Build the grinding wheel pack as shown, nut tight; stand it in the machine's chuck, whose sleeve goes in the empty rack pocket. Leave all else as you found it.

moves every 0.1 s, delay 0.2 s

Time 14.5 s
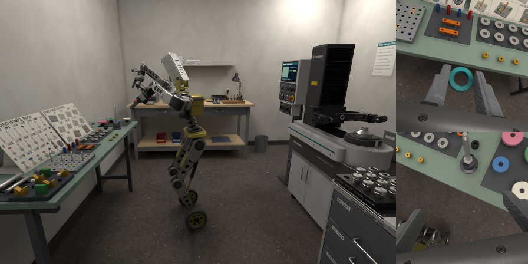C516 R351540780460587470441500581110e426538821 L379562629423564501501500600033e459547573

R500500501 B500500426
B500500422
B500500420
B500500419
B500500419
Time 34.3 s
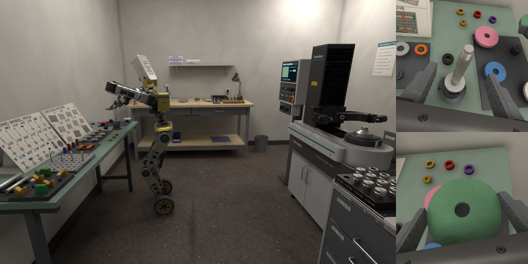C516 R272588799426565482476500597099e346550873 L310576748425564515519500598068e334528671

R512451478500508500500 L496455489500503500503
R513453477500507500500e479466476 L492470475500503500500
R515459474500507500500 L489484461500502500500
R519475468500508501500 L487494451500502500500
R523493462500508501500 L486499447500503500503
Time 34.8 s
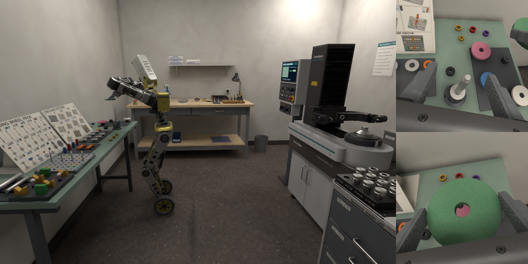C516 R279564788424565492490500599099e334534862 L306556738426565518524500597068e344525656

R525505457500508500500e472472448 L485501446500503500495e539526454
R527511455500507500500e474473440 L485502447500502500500e542525461
R528513455500507500500e477478434 L487507452500502501500e538525469
R528514456499507500500e483482431 L489516458500503500500e534525476
R526514459499507500500e494479434 L492531470500503500500
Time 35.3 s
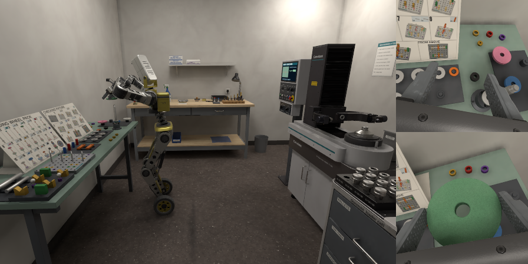C516 R293565765423564504504499600099e320520833 L299557710427564522528500596066e364539633

R523514465500506500500e501482441 L494544479500502500500
R515511477500504500500e504489461 L496551485500502500500
R507508488e504494480 L497553487500503500500
R502504496e504494493 L497554488
Re505493498 L497554488500502500500
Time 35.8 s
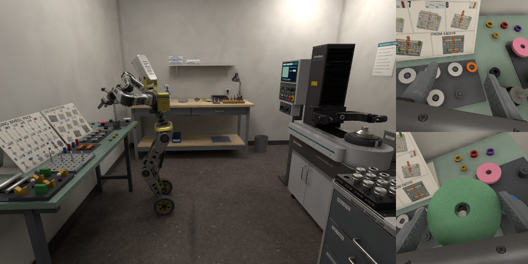C516 R302572749424564510513500599099e319513807 L295583698428565526534500594066e376552626

L497554487500503500500
L497553486500503500500
L498549488500502500500
L498543490500502500500
L498529493
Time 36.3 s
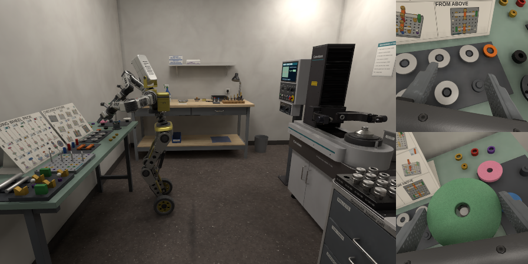C516 R302572749424564510513500599099e320511807 L293611691429565529538500593066e382562625

L499515496
L500505499
hold
hold
hold
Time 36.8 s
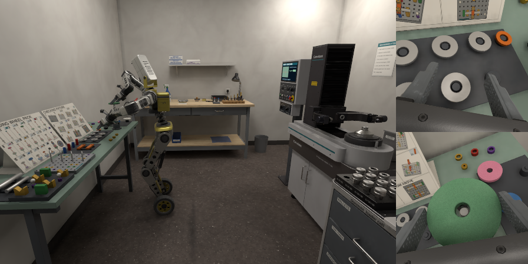C516 R302572749424564510513500599099e320511807 L293617690430565530539500592066e382564625

R500502500 L500505500
R499506500 L500512500
R499513500 L500521499e496506502
R499520500 L499524499e495507502
R500529500 L499520500e495507502
R500537500 L500513500499501500500
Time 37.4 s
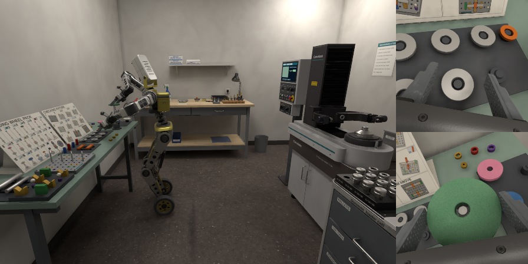C516 R302577750424564510513500599099e319513805 L293624690430565530539500592066e381567625

R501544500 L500506500
R501548500e488524479 L500502500500500500460
R500548500500500499500e490525479 L500500500500500500460
R500545500e491526481 L500500500500500500460
R501534500e494522485
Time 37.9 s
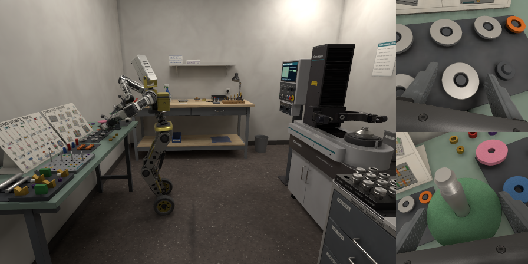C516 R302601750424564510513500599099e313525795 L293628690430565530539500592066e380568626

R501522500
R501511500 L501500500500500500460
R500505500500500500514 L501499500500500500490
R500501500 L500500500500500500490
L500500500500500501490
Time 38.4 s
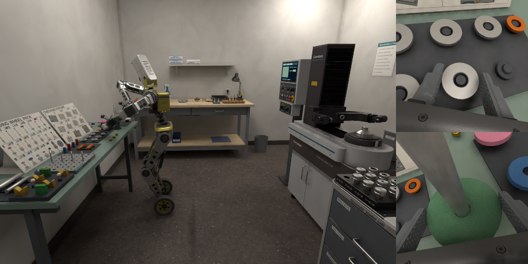C516 R302612749424565510513500599110e311532791 L293628690430565530539500592050e380568626

L500500500
hold
hold
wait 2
R507496499 L500495500
R514490498 L500489501
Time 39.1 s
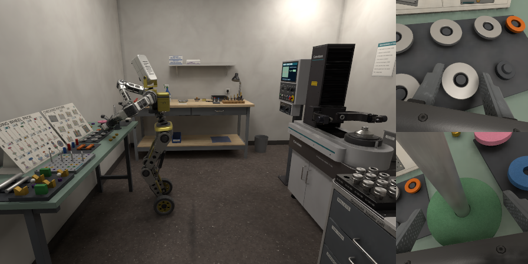C516 R302612749424565510513500599110e311532791 L293628690429564530539501592050e380568626

R518479498500499500500 L500477502500499500500
R517468498500498499500 L500464504500498500500
R510457499500498498500 L501454508500496500500
R502450500500497498495e511468528 L502449511500495500500e495483500
R498446500500496498500e513468533 L501446512500495499500
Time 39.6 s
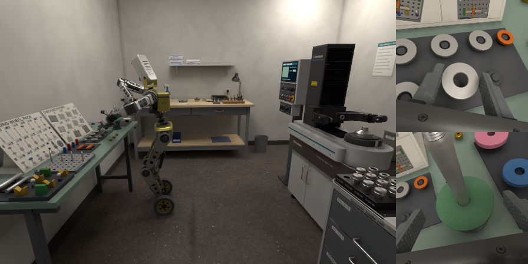C516 R309598748425566508511500599110e313525793 L293613691428564527536501593050e381564625

R497445500501495498490e513473534 L501445513500495500500
R495448501501496497500e512479534 L501446513500495500500
R491456503500496497489 L501447513500494500500
R479475508500496498500 L502449515500494500500
R467494514500496498489 L502455519500495500500
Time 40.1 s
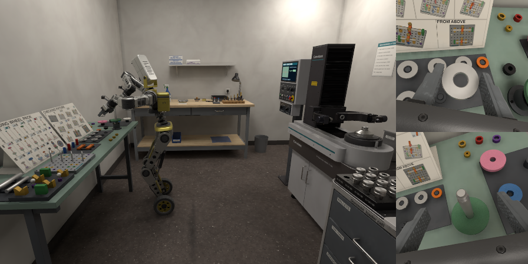C516 R307571749428569503503499600084e320512811 L294584698426564520527500596050e374553627

R457509518500496498500 L503469530500495500500
R453516520500495498489 L505483541500495500500
R452519521500495498500 L506493549500494500500e449478537
R452519521500496498490e499522530 L507498553500494500500e448478546
R452519521500496498500e501520526 L508500555500495501500e450480554
